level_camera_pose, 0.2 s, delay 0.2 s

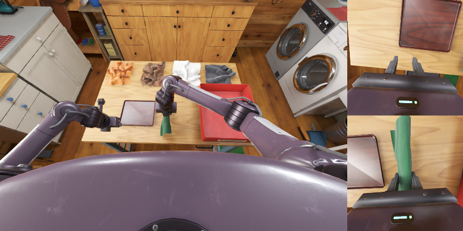R -39 664 353, 0 98 18, 100 0 0, 31. L -317 633 263, 0 97 26, 100 0 0, 39. Base. Head 0 63. Camera 736, 0 89 45, 100 0 0
R490666338500598518600500500031 L421658316500597526600500500039 B500500500 E500500

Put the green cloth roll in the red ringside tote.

R490665338500598517600500501027
